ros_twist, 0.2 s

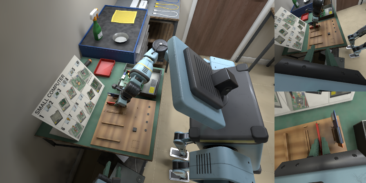R 599 -85 40, 51 1 -86, 2 -100 0, 12. L 476 318 246, 15 -80 -58, -87 17 -46, 36. Base. Camera 366 412 911, 11 -57 -81, -98 -20 0

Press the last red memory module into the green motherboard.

right_twist: {linear: {x: 0.000, y: 0.000, z: 0.000}, angular: {x: 0.00, y: 0.00, z: 0.00}}
right_gripper: {position: 0.000}
left_twist: {linear: {x: 0.000, y: 0.000, z: 0.000}, angular: {x: 0.00, y: 0.00, z: 0.00}}
left_gripper: {position: 0.036}
cmd_vel: {linear: {x: 0.000, y: 0.000}, angular: {z: 0.00}}
